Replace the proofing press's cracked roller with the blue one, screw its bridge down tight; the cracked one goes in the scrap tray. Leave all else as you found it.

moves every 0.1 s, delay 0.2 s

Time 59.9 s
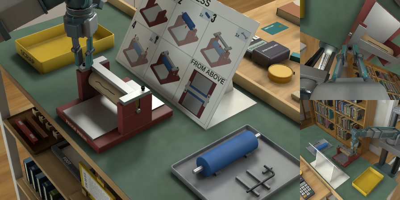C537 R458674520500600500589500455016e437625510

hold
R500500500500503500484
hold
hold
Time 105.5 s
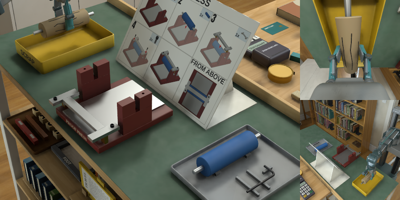C537 R434685594500600500562500422048e419634574

R499500499500524500500
R500500499500524500500
R500500499500524500500
R500500500500524500500
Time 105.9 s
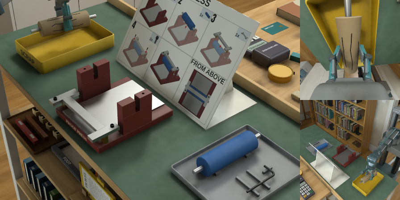C537 R434686594500600500546500411048e419634574

R500500500500525500500
R500500500500525500500
R500500499500525500500
R499500499500524500500
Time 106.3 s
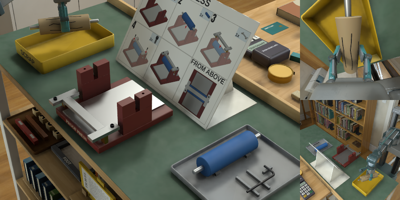C537 R434686594500600500520500402048e419635574

R499499499500524500500
R499499500500524500500
R500500500500525500500
R500500500500525500500
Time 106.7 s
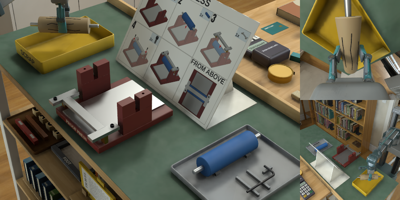C537 R434687593500600500492500400048e419635574

R500500500500525500500
R500500499500524500500
R500500499500524500500
R500500499500524500500
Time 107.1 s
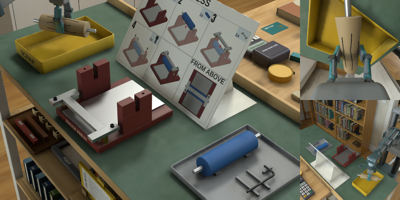C537 R434687594500600500464500407048e419635574

R500500500500524500500
R499500500500525500500
R499500500500525500500
R499500500500525500500
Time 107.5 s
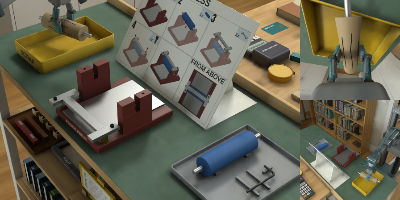C537 R434688593500600500440500420048e419636574

R500500500500524500500
R500500500500524501500
R500500500500524501500
R500500499500524500500
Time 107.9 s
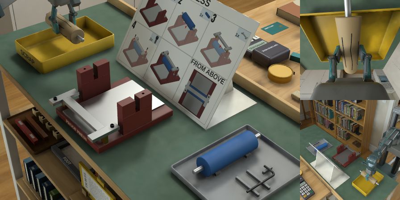C537 R434689593500600500420500440048e419637574

R500500499500525500500
R500500499500525500500
R499500500500525500500
R499500500500524500500
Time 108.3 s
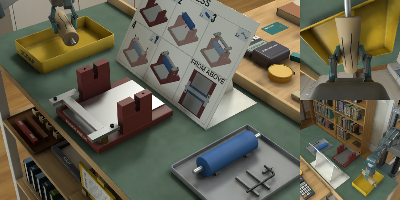C537 R434689593500600500407500464048e419637574

R499500500500524500500
R500500500500524500500
R500500500500525500500
R500500500500525500500
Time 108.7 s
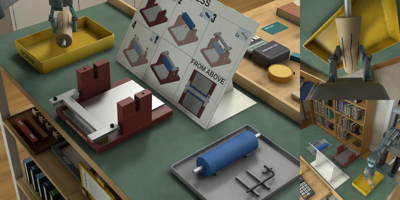C537 R434690593500600500400500492048e419637574

R500500500500524500500
R500500499500524500500
R500500499500524500500
R500500499500525500500
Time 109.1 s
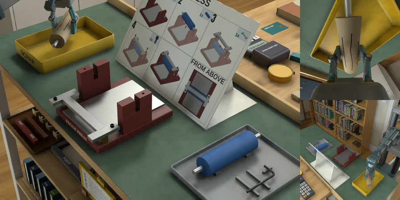C537 R434690593500600500402500520048e419638574

R500500500500525500500
R500500500500525500500
R500500500500524500500
R499500500500524500500
